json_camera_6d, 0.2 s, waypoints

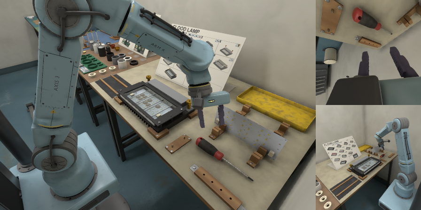R 141 55 528, 18 96 21, 98 -16 -11, 46. Base. Camera 499, -3 -79 -61
{"arm": {"position": [0.141, 0.055, 0.528], "rotation": [0.075, -0.224, 0.972, 0.981, -0.160, -0.113], "gripper": 0.046}, "base": [0.000, 0.000, 0.000]}

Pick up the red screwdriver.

{"arm": {"position": [0.132, 0.081, 0.560], "rotation": [-0.307, 0.074, 0.949, 0.872, -0.378, 0.311], "gripper": 0.046}, "base": [0.000, 0.001, 0.000]}
